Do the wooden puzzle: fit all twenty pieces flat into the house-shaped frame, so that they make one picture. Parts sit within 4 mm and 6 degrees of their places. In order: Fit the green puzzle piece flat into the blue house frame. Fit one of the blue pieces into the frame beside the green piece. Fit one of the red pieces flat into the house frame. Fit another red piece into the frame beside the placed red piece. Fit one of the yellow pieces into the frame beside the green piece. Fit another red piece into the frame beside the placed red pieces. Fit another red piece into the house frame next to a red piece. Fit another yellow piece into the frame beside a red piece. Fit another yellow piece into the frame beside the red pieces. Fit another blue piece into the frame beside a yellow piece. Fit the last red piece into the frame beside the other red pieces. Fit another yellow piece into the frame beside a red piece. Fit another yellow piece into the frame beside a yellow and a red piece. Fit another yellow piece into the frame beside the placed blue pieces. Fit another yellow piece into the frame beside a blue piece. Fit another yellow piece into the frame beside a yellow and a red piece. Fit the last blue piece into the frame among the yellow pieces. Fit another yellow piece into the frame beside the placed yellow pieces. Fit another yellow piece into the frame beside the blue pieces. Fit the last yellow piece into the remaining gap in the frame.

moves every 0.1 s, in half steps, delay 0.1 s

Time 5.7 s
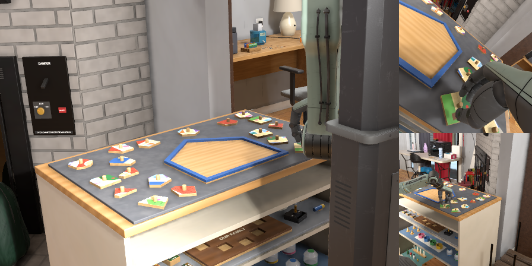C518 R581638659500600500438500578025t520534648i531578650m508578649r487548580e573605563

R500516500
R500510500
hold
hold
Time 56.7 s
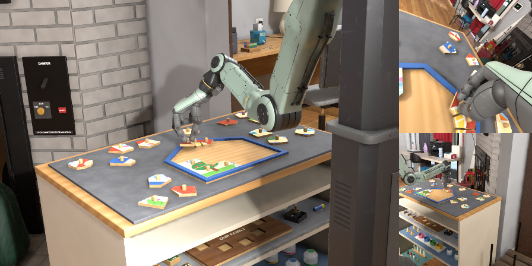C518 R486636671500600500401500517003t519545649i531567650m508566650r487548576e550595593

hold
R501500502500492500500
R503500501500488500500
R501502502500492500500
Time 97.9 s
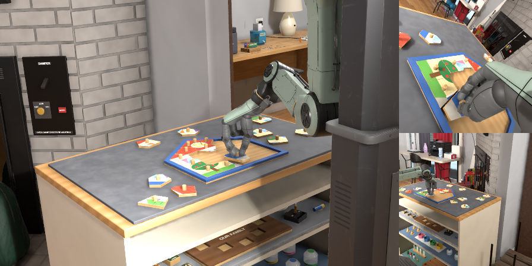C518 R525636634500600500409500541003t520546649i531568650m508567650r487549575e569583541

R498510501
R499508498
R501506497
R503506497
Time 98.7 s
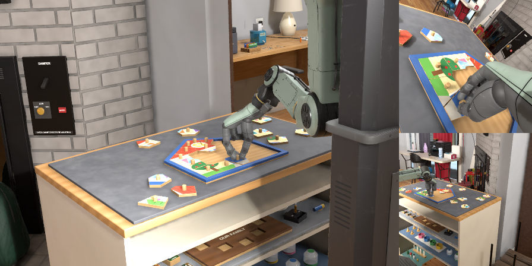C518 R525639633500600500409500541003t520546648i531568650m508567650r487549575e569583541

Rt500501500i500499500m500499500
Rt499500500i500501500m500501500
Rt500499500
Rt500499500i500501500m500501500
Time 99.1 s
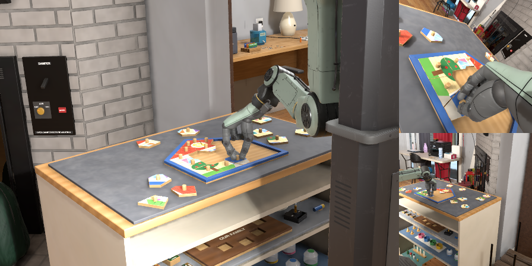C518 R525639633500600500409500541003t519546649i531569650m508567650r487549575e569583541

Rt500498500i500501500m500501500
Ri500501500m500502500
Rt500496500i500504500m500505500
Ri500504500m500505500
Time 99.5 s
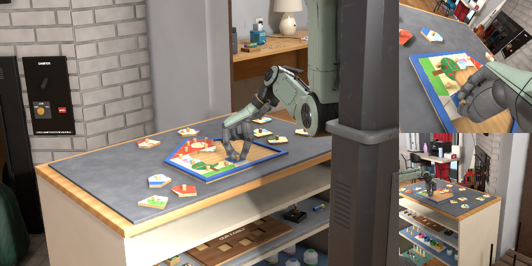C518 R525639633500600500409500541007t519544649i531571650m508569650r487549575e569583541

Rt500497500i500503500r500500501
Ri499500500m500501500r500500502
R500496500t500499500r500500503
R500490500i500499500r500500503
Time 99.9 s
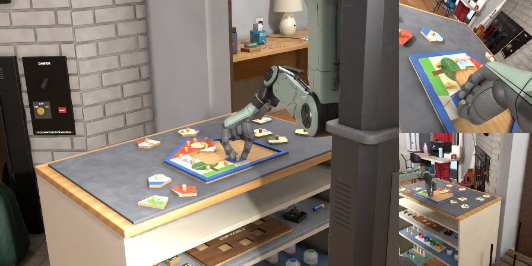C518 R525639633500600500409500541014t519540649i531574650m508574650r487548577e569583541

R500482500
R500474500t500499500
R492474501500502500500t500497500i500502500m500502500
R475478502500506500500
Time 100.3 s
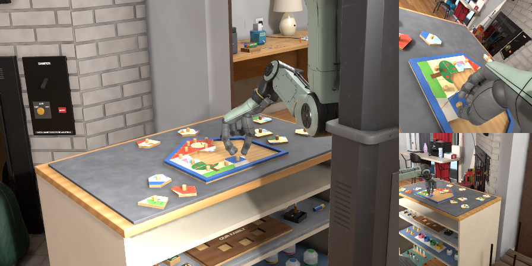C518 R525634633500600500409500542015t519540649i531573650m508574650r487548579e569583541

R452484501500508500500
R431488502500512500500
R416492502501516502500
R405494503501516502500
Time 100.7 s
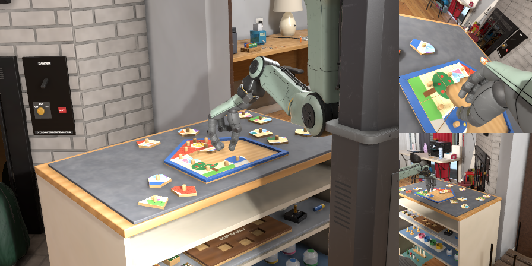C518 R513631634501600500413501549019t519537649i531575650m508575650r487548579e570583543

R400498503501518502500
R399500503501518502500
R400500503501518502500
R407498502501516502500
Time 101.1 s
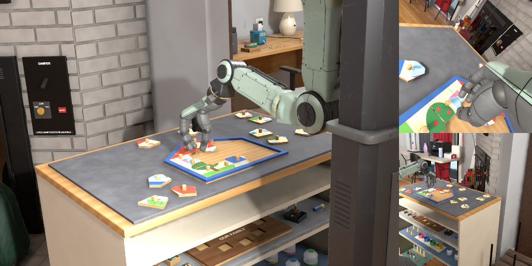C518 R491631634501600500420501560019t519537649i531575650m508575650r487548579e568583549

R426500502501514502500
R451500502501510502500
R474500492501508502500
R493500475501510502500
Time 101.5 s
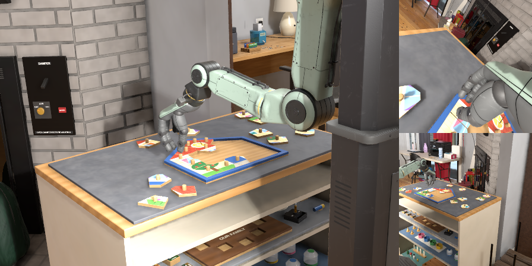C518 R476630634500600500426500567019t519537649i531575650m508575650r487548579e562583556

R508500453500516500500
R511500432500522500500
R515500415500528500500
R516502408500530500500
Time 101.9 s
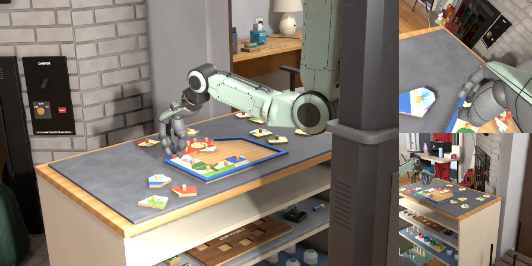C518 R478631622500600500437500577019t519537649i531575650m508575650r487548579e567583551

R515504406500532500500
R515510410498530501500
R516514412497530499500
R515514415497530499500
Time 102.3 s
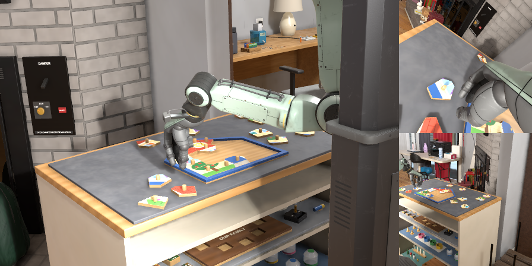C518 R481632602500600501457499590019t519537649i531575650m508575650r487548579e578582546

R513512420497526499500
R511514440497520499500
R505516463497512499500
R501510482497506499500
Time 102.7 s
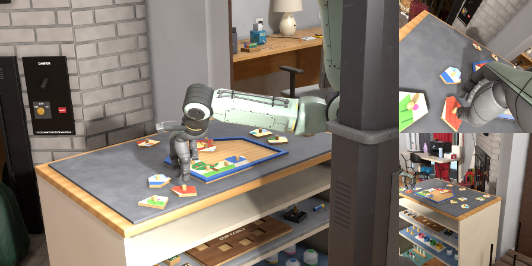C518 R484634587500600501474499596019t519537649i531575650m508575650r487548579e582582548

hold
hold
R500502500
R502512499
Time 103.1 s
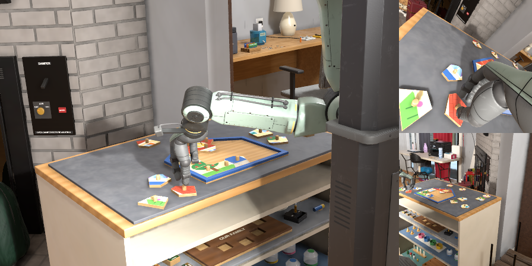C518 R484635585500600500475500597019t519537649i531575650m508575650r487548579e582582548

R501522497t501502500i500498500m500498500
R499524498t501505500i500495500m500495500
R498518501m500495500
R500510500t500505500i500495500m500495500
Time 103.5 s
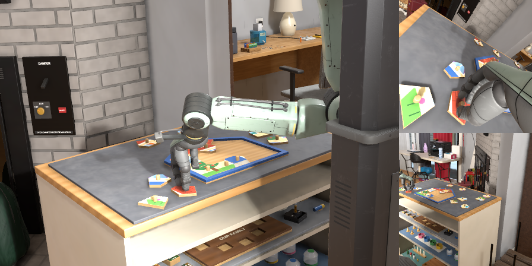C518 R484640585500600500475500597013t520540649i531572650m508572650r487548579e582582548

Rt500504500i500495500m500495500
Rt500504500i500495500m500495500
Rt500504500i500494500m500495500
Rt500501499i500499499m500499499
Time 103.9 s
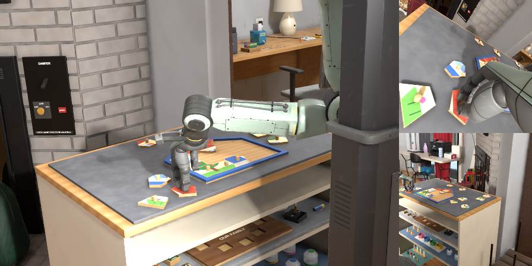C518 R484640585500600500475500597004t520544649i531566650m508567650r487548579e582582548

Rt500502499m500499499r500500499
R500498500r500500498
R500492500r500500497
R500482500i499499500
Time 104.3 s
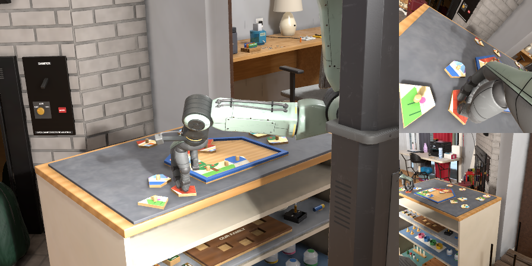C518 R484640585500600500475500597003t520544649i531566649m508567650r487549578e582582548

R502474504
R505472517500498500500
R510474533500496500500
R515476554500494500500
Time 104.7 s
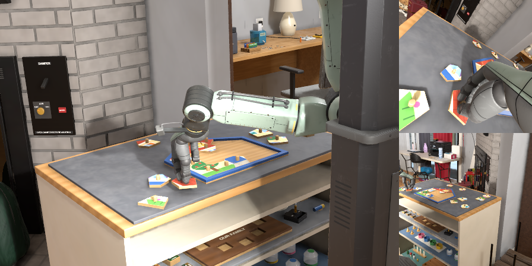C518 R485635588500600500474500597003t520544649i531566650m508567650r487548576e582582548

R524480573500492500500
R527486580502490499500
R528492584502488499500
R527498584502488499500
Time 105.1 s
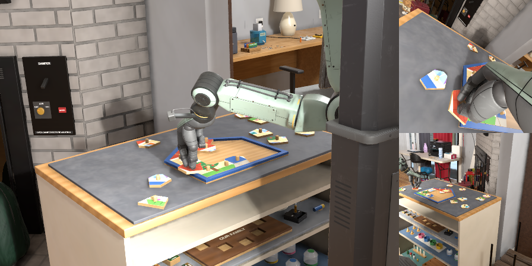C518 R490631603500600500467501594003t520544649i530566650m508567650r487548576e583582544

R527500584502488499500
R527500584502486499500
R528500588503484501500
R529500590501482502500
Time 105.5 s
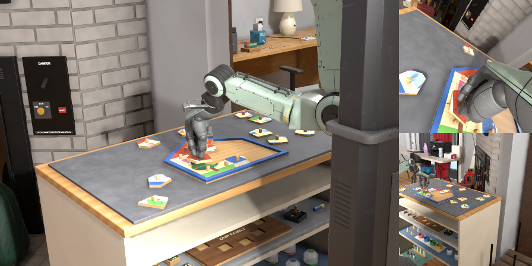C518 R496631622501600499457501590003t520544649i530566650m508567650r487548576e578582541

R529500590500478500500
R529498590502476499500
R529498590503470501500
R527500586502466499500
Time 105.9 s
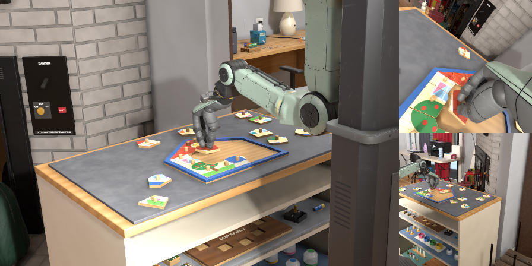C518 R502631642500600499442501581003t520544649i530566650m508567650r487548576e570583547

R525500576502466499500
R521500563502466499500
R517500554502464499500
R516498545500464500500
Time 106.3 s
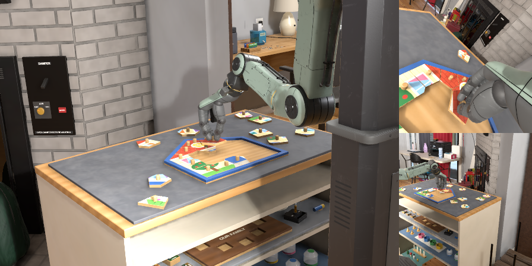C518 R507631659500600500422500563003t520544649i530566650m508567650r487548576e563582561

R513498540500466500500
R512500536500466500500
R510500533500464500500
R509498531500464500500
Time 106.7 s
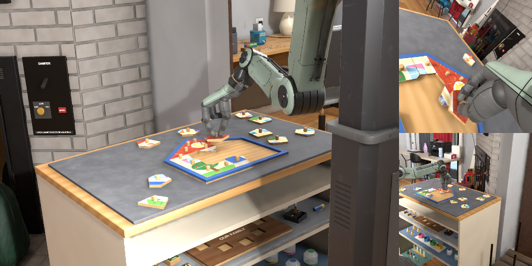C518 R510631667500600500408500539003t520544649i530566650m508567650r487548576e561580575

R510498526500466500500
R508500523500466500500
R508500523500464500500
R507500521500466500500
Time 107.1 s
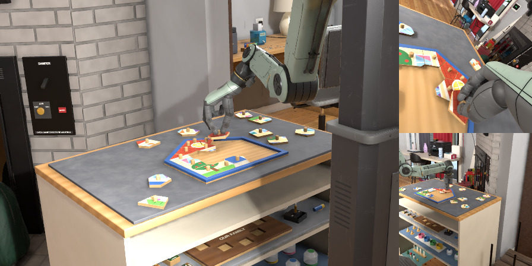C518 R512631673500600500401500513003t520544649i530566650m508567650r487548576e560575588

R505502517499470498500
R505506515499474498500
R503512512500480500500
R502518505500488500500
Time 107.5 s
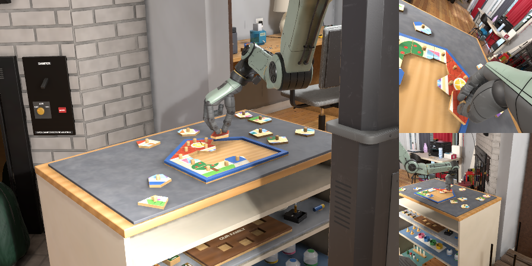C518 R513632677500600500400500490003t520544649i530566650m508567650r487548576e558570600

R502520504500494500500
R501518502500496500500
R500510500
R500504500
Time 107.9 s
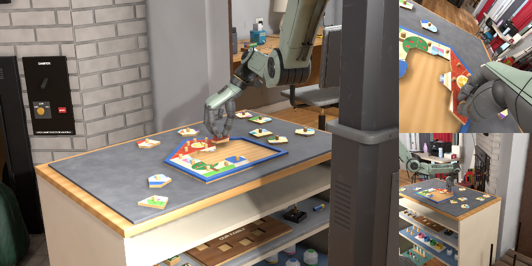C518 R513636678500600500401500485003t520544649i530566650m508567650r487548576e558567604

hold
hold
R502502499502498499500
R502506499500494500500
R500508500
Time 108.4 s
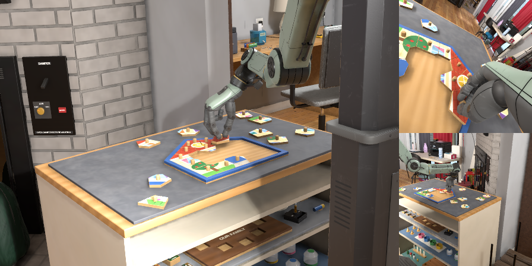C518 R513636678500600500401500485003t520544649i530566650m508567650r487548576e558567604

R498508501
R496508502
R493506503
R495504502
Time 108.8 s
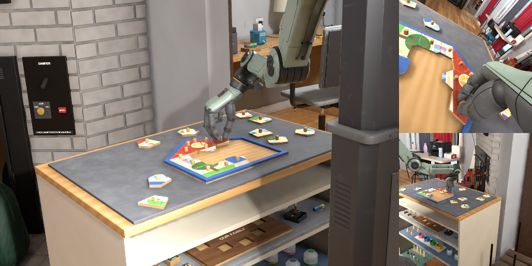C518 R513638678500600500401500483003t520544649i530566650m508567650r487548576e558566605

R498504501t499502499r500501499
hold
hold
hold
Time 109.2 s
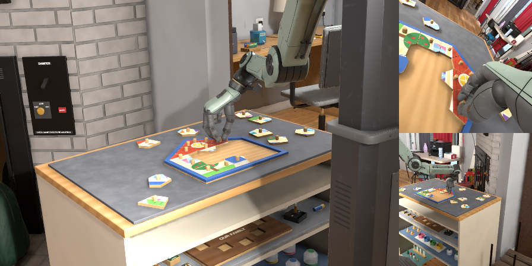C518 R512639678500600500401500483003t520544648i530566650m508567650r487549575e557566606

Rt500501500i500499500
Rt501500500i500499500m500499500
Rt500499500i500501500m500501500
R500498500t500499500
Rt500499500i500502500m500502500
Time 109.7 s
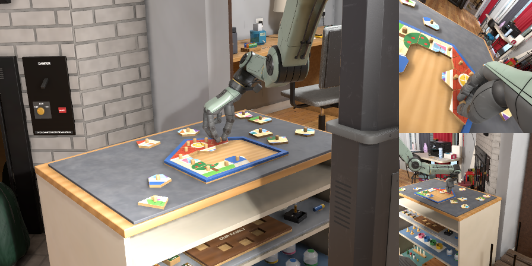C518 R512639678500600500401500483004t520543648i531566650m508567650r487549575e557566606

Rt500498500i500502500m500502500
Rt500497500i500504500m500504500
Ri500504500m500505500r500500501
Rr500499503
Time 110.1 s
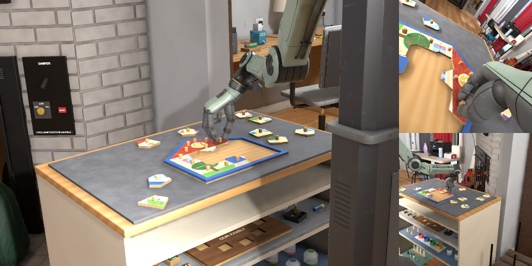C518 R512639678500600500401500483009t520541648i531569650m508570650r487549575e557566606

Ri500502500
R500498500r500499503
R500492500
R500482500
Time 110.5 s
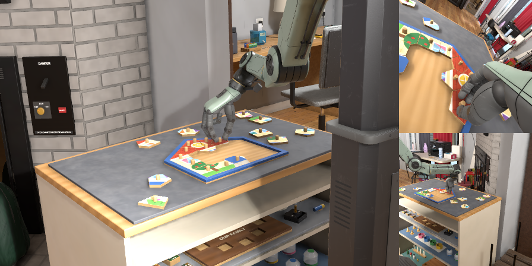C518 R512639678500600500401500483014t520540648i531573650m508574650r487548578e557566606

R500474500
R491474500500502500500t500497500i500502500m500502500
R477478503500508500500
R459482507500516500500i500502500
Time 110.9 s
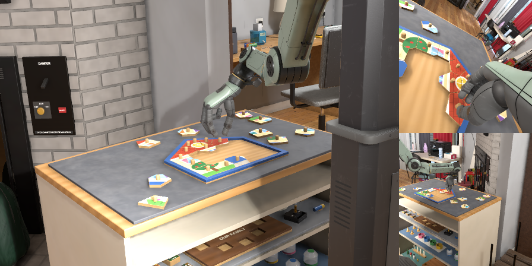C518 R512634678500600500401500483015t520539648i531573650m508574650r487548579e557566605

R441488509500524500500
R426492511500530500500
R417494511500532500500
R413496512503534501500
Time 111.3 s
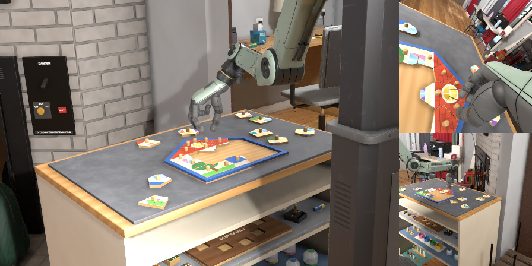C518 R499631680501600500400501501019t520537648i531575650m508575650r487548579e553567603

R412498513503536501500
R412500513501536502500
R410500514501534502500
R410504514503536501500
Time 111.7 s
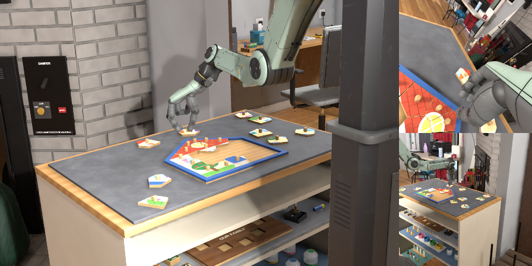C518 R480631683501600499404501527019t520537648i531575650m508576650r487548579e545566602

R412510513503536501500
R415512511503534501500
R422512511503530501500
R437512511503526501500
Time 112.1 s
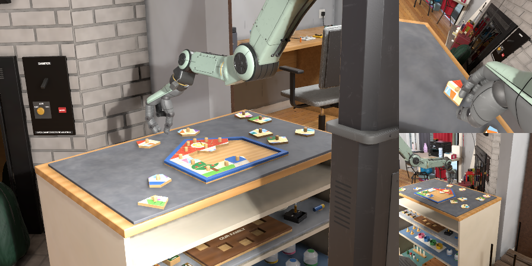C518 R461632686501600499414501552019t520537648i531575650m508576650r487548579e534562603

R456514509503518501500
R473512503501510502500
R491506500500504500500
hold
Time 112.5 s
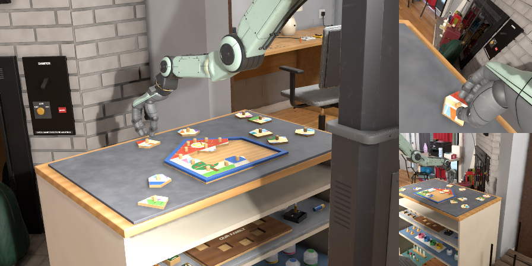C518 R450635687500600500423500563019t520537648i531575650m508576650r487548579e526556605

hold
hold
R501512502
R501522502t500501500i500499500m500497500
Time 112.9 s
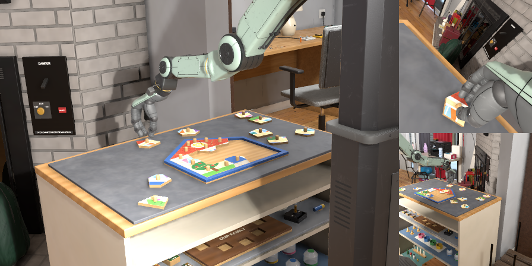C518 R450635687500600500423500563019t520537648i531575650m508576650r487548579e526556605

R501522502t500505500i500495500m500494500
R500516500
R500508500t500504500i500495500m500494499
R500504500t500504500i500495500m500494499
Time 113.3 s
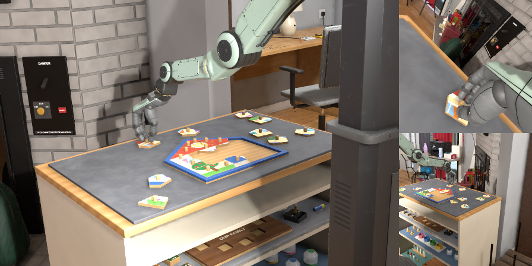C518 R450640687500600500423500563011t520540648i531571650m508571650r487548579e525554607

Rt500504500i500495500m500495500
Rt500504500i500495500m500495500
Rt500501500i500499500m499500500
R499500498t500502499m500500499r500500499
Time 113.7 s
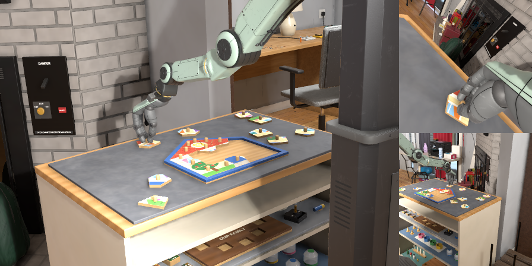C518 R450640687500600500423500563003t520543649i531567650m509565650r487548579e525554607

R499498498r500501498
R500492500t500504499i499497499m500498500r500501497
R500482500
R503474501
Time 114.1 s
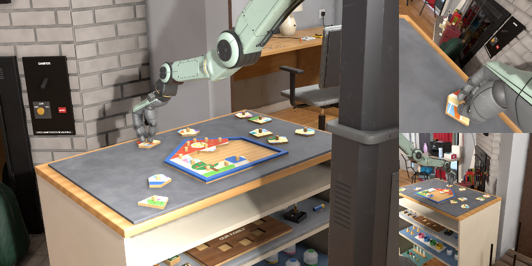C518 R450640687500600500423500563003t520544648i531567650m508565650r487549577e525554607

R514472498500502500500
R532474494500504500500
R555476491500506500500
R574480489500508500500
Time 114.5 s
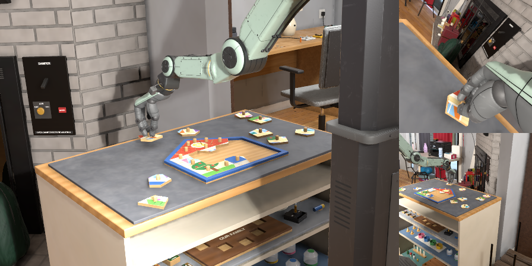C518 R453634687500600500424500565003t519544649i531566650m508565650r487549576e529559603

R587488488500510500500
R593494487500510500500
R595498488499510498500
R597502487499510498500
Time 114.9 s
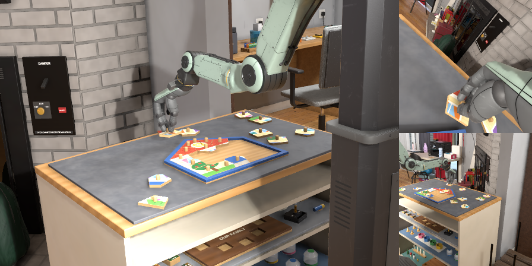C518 R471630684499600501428499570003t519544649i531566650m508565650r487549576e542570593

R596502486499510498500
R595502486497510499500
R595500488498512501500
R597502487500512500500
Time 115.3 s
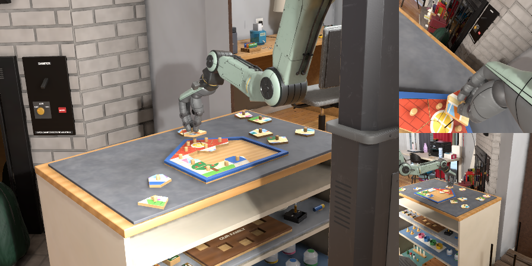C518 R493630681500600501434499575003t519544649i531566650m508565650r487549576e552576583

R595502486499510498500
R593502487499510498500
R585504489499510498500
R572508490499508498500
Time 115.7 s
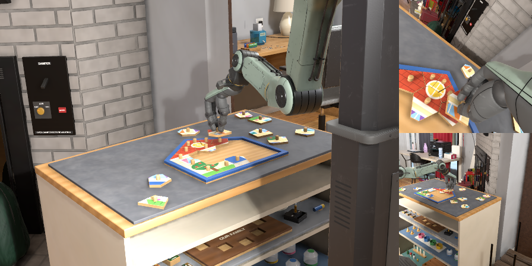C518 R514630679499600501441499581003t519544649i531566650m508565650r487549576e560580575

R554514493499506498500
R537518495499504498500
R521520497
R511520500
